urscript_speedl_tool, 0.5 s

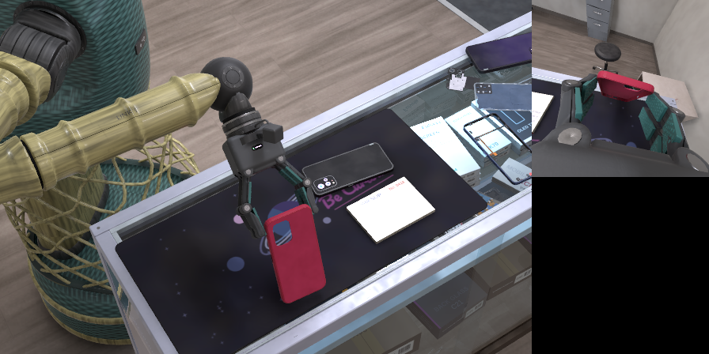R -32 1054 788, 36 58 -73, -89 -1 -45, 79. Camera 2146, -4 77 64, 100 6 0

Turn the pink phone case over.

speedl(in_tool([-0.112, 0.001, -0.067, 0.00, -0.31, 0.00]), a=5)
rq_move(89)
